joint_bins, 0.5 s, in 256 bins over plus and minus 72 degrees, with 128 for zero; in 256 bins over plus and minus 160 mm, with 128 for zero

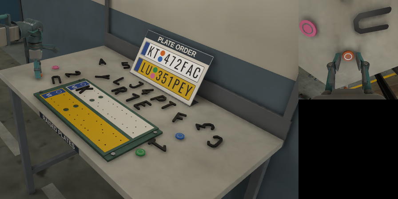R joints -19 85 48 38 0 -85 49, 564 178 10, 0 0 -100, -50 -87 0, 43. Torso joints 663. Camera -6 -1157 710, 61 60 -51, 73 -68 7

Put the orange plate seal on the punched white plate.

128 128 128 128 128 128 128 9 128
